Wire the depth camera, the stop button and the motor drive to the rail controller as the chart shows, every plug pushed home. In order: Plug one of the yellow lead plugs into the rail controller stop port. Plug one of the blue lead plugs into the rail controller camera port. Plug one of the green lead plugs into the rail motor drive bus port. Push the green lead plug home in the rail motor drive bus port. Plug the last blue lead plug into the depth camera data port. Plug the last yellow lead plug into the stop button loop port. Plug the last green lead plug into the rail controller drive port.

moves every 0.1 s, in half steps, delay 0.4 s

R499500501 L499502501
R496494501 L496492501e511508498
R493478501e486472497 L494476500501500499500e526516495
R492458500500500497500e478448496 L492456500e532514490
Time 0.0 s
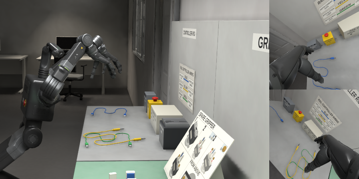C510 R456572769500600500592500539096t515488623i521606624m504606625r487607622l472604602e397579720 L462579876500600500408500462096t515512623i521394624m504394625r487393622l472396602e392557925

R494448500e473432497 L494448500e529508481
R497448500e477430499 L496448501e527506476
R501458501e485438498 L501462501e527510476
R504474504499500501500e492456497 L504480504499500501500e527522476
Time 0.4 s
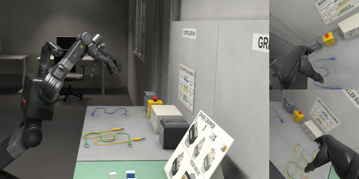C510 R455568769500600500592500539096t515488623i521606624m504606625r487607622l472604602e395574719 L462574876501600501408501462096t515512623i521394624m504394625r487393622l472396602e396559925

R505494506e499478499 L504498504e522528480
L503508506
hold
hold
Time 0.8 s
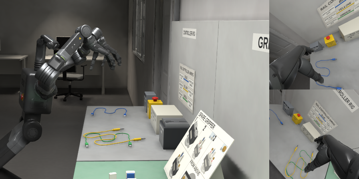C510 R455559769501600500592499539096t515488623i521606624m504606625r487607622l472604602e391562719 L462565876500600500408501462096t515512623i521394624m504394625r487393622l472396602e400561921

hold
hold
Ri499500500m500495500r500499500 L499500501
Ri497500500m500471496r500482501l500495503
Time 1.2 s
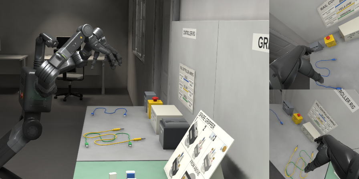C510 R456559769500600500592500539096t515488623i521606624m504606625r487607622l472604602e391562719 L462566876500600500408500462096t515512623i521394624m504394625r487393622l472396602e402564920

Ri495500500m501447477r501452490l503467506
Ri495500500m502448460r502438461l507440489
Rm502469456r502457449l507443460
Rr501483462l502471455
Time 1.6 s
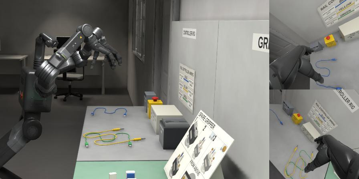C510 R456559769500600500592500539096t515488623i520606624m504596625r487602622l472603603e391562719 L462566876500600500408500462096t515512623i521394624m504394625r487393622l472396602e402564920

Rm501498488r501498481l500496471
Rl500501489
Rr500500495l501500496
Rr500500498
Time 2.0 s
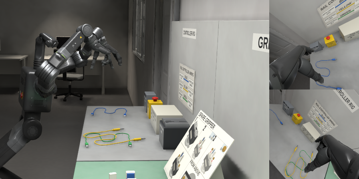C510 R456559769500600500592500539072t515488623i515605624m506544578r489541574l478537571e391562719 L462566876500600500408500462096t515512623i521394624m504394625r487393622l472396602e402564920

B501501497
B505504486
B511509469
B517515451
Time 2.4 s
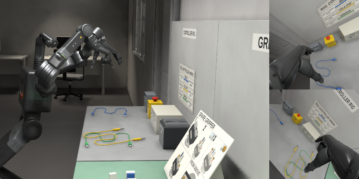C510 R456559769500600500592500539072t515488623i515605624m507544575r490540566l479539560e391562719 L462566876500600500408500462096t515512623i521394624m504394625r487393622l472396602e402564920

B521518440
R500500506500500500500 B524520434
B523519435
B520517442
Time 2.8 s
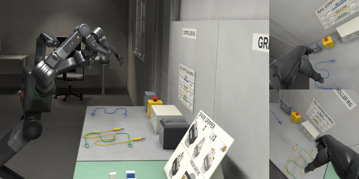C510 R452559765500600500595500531072t515488623i515605624m507544575r490540566l479539560e384562720 L467566870500600500405500469096t515512623i521394624m504394625r487393622l472396602e411564919

B516513454
B510508471
hold
hold
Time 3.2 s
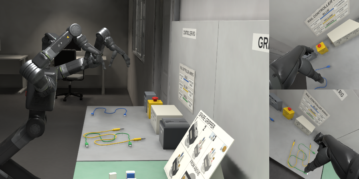C510 R443559757500600500599500514072t515488623i515605624m507544575r490540566l479539560e368562724 L477566859500600500401500487096t515512623i521394624m504394625r487393622l472396602e430564916

hold
hold
hold
hold
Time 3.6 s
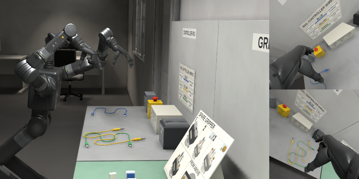C510 R440559755500600500600500509072t515488623i515605624m507544575r490540566l479539560e363562726 L479566854500600500400500492096t515512623i521394624m504394625r487393622l472396602e435564914

hold
hold
hold
hold
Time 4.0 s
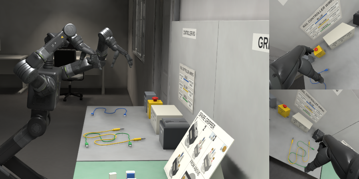C510 R440559755500600500600500509072t515488623i515605624m507544575r490540566l479539560e363562726 L479566854500600500400500492096t515512623i521394624m504394625r487393622l472396602e435564914

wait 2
R504510502501504499500t500502501i500492502
R511520498501508499500t500507502i500487502
R523538492503514497500t500512501i500484497
R533552489507520496500t500513501i500488494 L500502503
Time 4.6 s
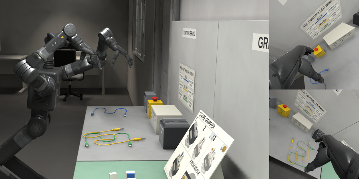C510 R440559755500600500600500509072t515488623i515605624m507544575r490540566l479539560e363562726 L479566854500600500400500492096t515512623i521394624m504394625r487393622l472396602e435564914

R545572484509528495500i500490487
R553586478510532493500i501489486
R561596474510536493500t500502497i501490489
R562596476512538495500t500505492i501490495
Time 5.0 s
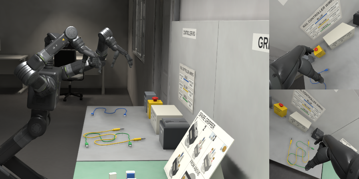C510 R444565753502600502600498500052t515499626i515587622m507544575r490540566l479539560e365567724 L479566854500600500400500492096t515512623i521394624m504394625r487393622l472396602e435564914

R555582483509532495500t500510485i501491499e530562491
R543566488507526496500t501511484i501495500e500520497
R535556487504522496500t501510489i501497500e477490499
R535562485506524497500t501510495i500499500e484488501
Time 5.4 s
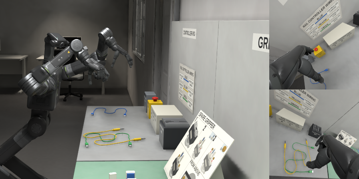C510 R455582749507599509597495477038t515506623i516574608m507544575r490540566l479539560e373583720 L479566854500600500400500492096t515512623i521394624m504394625r487393622l472396602e435564914

R548578481509530495500t501508499e494498500
R558592477510536493500t500502499i501495498m500500498r500500499l500500499
R565600476510538493500t499495500i500499500m500500499r500501500
R565602476509540492500t500502500i500501500
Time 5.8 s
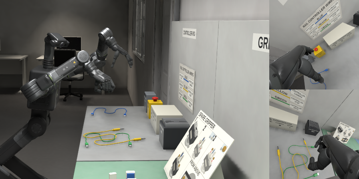C510 R464594746511599512592495461021t516520607i517568608m507544575r490540566l479539560e372584720 L479566854500600500400500492096t515512623i521394624m504394625r487393622l472396602e435564914

R565602476510540491500t500506499i500497499r500500499
R562600476509540489500t501501499i500501500r500499500
R560596477507538490500t501502500
R555590480506536492500r500500501
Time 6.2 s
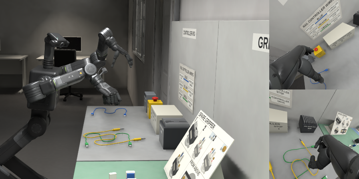C510 R476613741518597516580495440019t516521607i518566607m507544574r490541566l478539559e376589720 L479566854500600500400500492096t515512623i521394624m504394625r487393622l472396602e435564914

R547578484506530492500
R536560486505524493500
R524542491503518494500
R514528495500512497500
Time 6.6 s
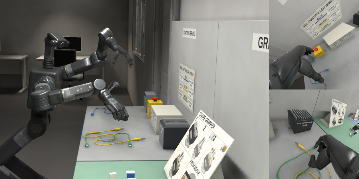C510 R488631737527595516562495422015t517525606i518567607m507544574r490540566l478539559e386601722 L479566854500600500400500492096t515512623i521394624m504394625r487393622l472396602e435564914

hold
R501504501
hold
hold
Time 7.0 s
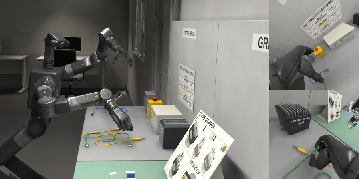C510 R494640734533593515551496414014t517526607i518567607m507544574r490540566l478539559e391608724 L479566854500600500400500492096t515512623i521394624m504394625r487393622l472396602e435564914

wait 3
R497500503
hold
hold
R497498503
hold
hold
R508508506501502499500
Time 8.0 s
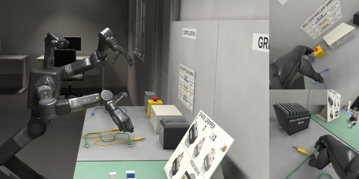C510 R495641734533594514551495414014t517526607i518567607m507544574r490540566l478539559e391609724 L479566854500600500400500492096t515512623i521394624m504394625r487393622l472396602e435564914

R521516514
R540530523501504499500
R551540529499504499500
R548546529499504499500
R533546521499504499500
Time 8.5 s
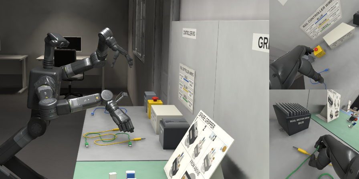C510 R496642735533593514550496414014t517526607i518567607m507544574r490540566l478539559e393611725 L479566854500600500400500492096t515512623i521394624m504394625r487393622l472396602e435564914

R515540511
R504534504
R499524501
R499514501
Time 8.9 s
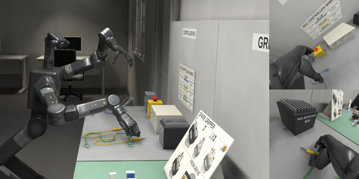C510 R505650740534593513548495412014t517526607i518567607m507544574r490540566l478539559e402620731 L479566854500600500400500492096t515512623i521394624m504394625r487393622l472396602e435564914

hold
Rm499500502
hold
hold
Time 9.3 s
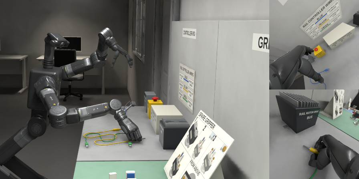C510 R506654740535593513547495412014t518526606i518567607m507544573r490540566l478539559e402622732 L479566854500600500400500492096t515512623i521394624m504394625r487393622l472396602e435564914

Rt499500500
hold
Rt500501500i500499500
Rt500505500i500495500
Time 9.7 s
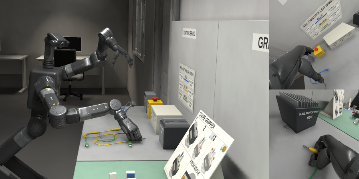C510 R506654740535593513547495412014t518526606i518567607m506543573r490540566l478539559e402622732 L479566854500600500400500492096t515512623i521394624m504394625r487393622l472396602e435564914

Rm500500501
Ri500495500
Rt500502500i501495500
Ri501495500
Rt500502500i501495500
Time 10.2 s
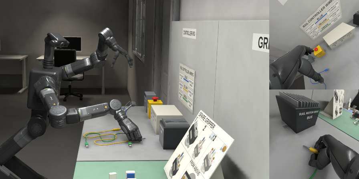C510 R506654740535593513547495412010t517529606i518565608m506543573r490540566l478539559e402622732 L479566854500600500400500492096t515512623i521394624m504394625r487393622l472396602e435564914

Rt500503500i499500500
Rt500504500
Rt500500499i500498499
Rt500501499i501494498m501500500r500500498l500500499
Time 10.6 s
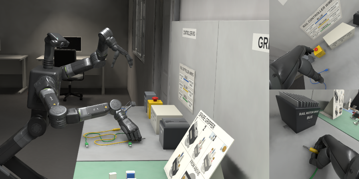C510 R506654740535593513547495412005t518532606i518560608m506543573r490540566l478539559e402622732 L479566854500600500400500492096t515512623i521394624m504394625r487393622l472396602e435564914

Rt500504498i501492497m500500497r500500497l501500497
Rm500500497r500500497
Rt500506498m500500497r500500497l501501497
Rm500500497r500500497
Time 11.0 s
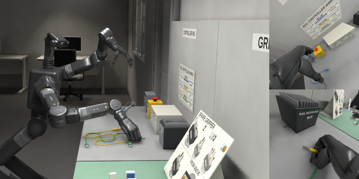C510 R506654740535593513547495412003t518533606i518559608m506543573r490540566l478539559e402622732 L479566854500600500400500492096t515512623i521394624m504394625r487393622l472396602e435564914

Rm500500497r500500497l501501498
Rm500500497r500500497l500500498
hold
Rm500500497r500501497l500500498
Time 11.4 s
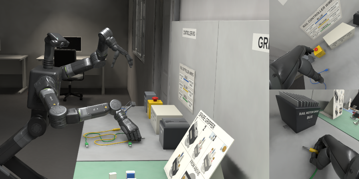C510 R506655740535593513547495412002t518534606i518557608m506543569r490540562l479539556e402622732 L479566854500600500400500492096t515512623i521394624m504394625r487393622l472396602e435564914

R497504503t501507497i502492496m500501498l500501498
R497498503t501512494i502488493
R497488503t501513493i502487492m500501499r499501499l500501499
R497468506i502487493m500501499l500501499
R498450513500504500500t501509496i501491496r500501499
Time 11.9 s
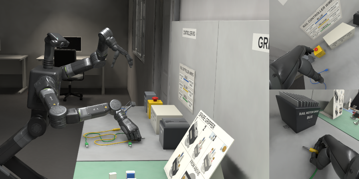C510 R506655740535593513547495412001t518534606i519557608m506544564r490541558l479540552e402622732 L479566854500600500400500492096t515512623i521394624m504394625r487393622l472396602e435564914

R496436531500508500500t502506497i497494497r500501499
R495436551499514501500e539492519
R494436576499520501500r500501499e557498532
R493446593499526501500t501508496i501492496e572504548
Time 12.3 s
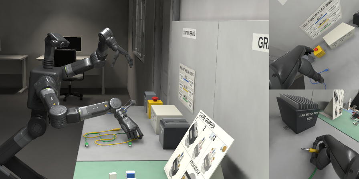C510 R506650741534593513547495412001t516534606i522556608m506545563r490541557l478542551e403621732 L479566854500600500400500492096t515512623i521394624m504394625r487393622l472396602e435564914

R491464609500528503500t501510495i501491495
R492482610500528503500t501511494i502489495
R494500597500526503500t502512493i503488494
R498512581500522503500t502514493i503487493e551500553
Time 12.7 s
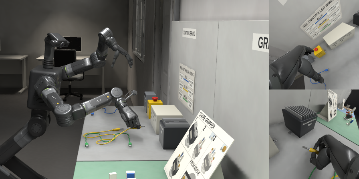C510 R505638753535593508535495407002t518534606i519557608m506545563r490543556l478542551e413621738 L479566854500600500400500492096t515512623i521394624m504394625r487393622l472396602e435564914

R501520572500518503500t502511494i500489494m500500499e544464530
R509526563499516501500t502507496i496494496r499501499l500501499e543450523
R516530556499514501500i500494497e541458530
R524530538501510501500t502508496i500493496e531476531
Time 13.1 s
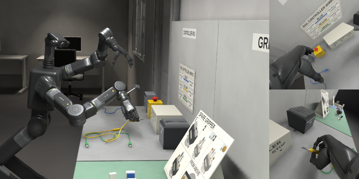C510 R504636772535594502519495402001t517534606i523556608m506545563r490543556l478542551e425623751 L479566854500600500400500492096t515512623i521394624m504394625r487393622l472396602e435564914

R527524524t501506497i501494497l500499501e522488526
R519516509500502500500t501507496i501493496e512496516
R510508505t501506497i501494497
R504502502m500500501
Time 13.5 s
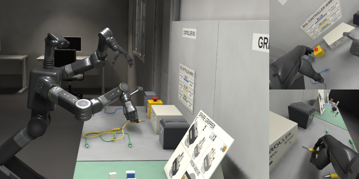C510 R507642782534594498510495401002t518534606i519557608m506545562r489543555l478543550e433616756 L479566854500600500400500492096t515512623i521394624m504394625r487393622l472396602e435564914

hold
hold
hold
hold
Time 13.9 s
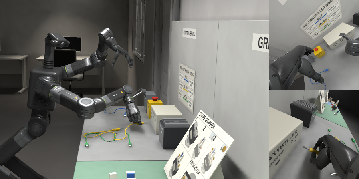C510 R510644783534594498509495401002t518534606i519557608m506545562r489543555l477542551e434615758 L479566854500600500400500492096t515512623i521394624m504394625r487393622l472396602e435564914

hold
hold
hold
hold
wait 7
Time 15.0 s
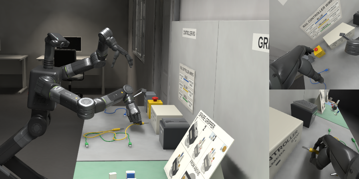C510 R510644783534594498509495401002t518534606i519557608m506545563r489543555l477542551e434615758 L479566854500600500400500492096t515512623i521394624m504394625r487393622l472396602e435564914

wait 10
R506498500500502500500
R513498496500504497500
R524498494500506497500
R530498494500506497500
R530498497
R524500500
